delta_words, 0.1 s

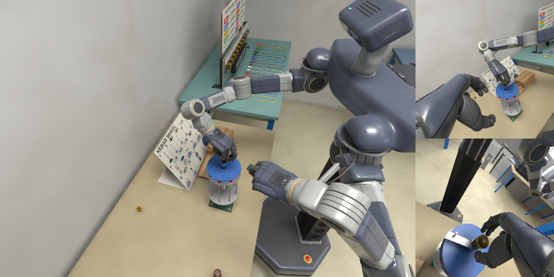R 40 682 588, 1 100 0, 90 -1 -44, 42, tips 15 18 124, 24 75 125, 6 75 125, -10 40 66, -22 39 60. L 145 516 348, 2 91 42, 76 25 -59, 50, tips 14 -14 124, 24 -79 126, 6 -80 125, -10 -40 66, -21 -39 60. Base. Camera 1753, -3 71 71, 100 4 0

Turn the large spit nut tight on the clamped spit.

R right 0 tipaway 0 close 6t500505500i500496500m500494500r500500500l501500500 L right 0 close 1t500500500i500500500r500500500l501500499 B500500500
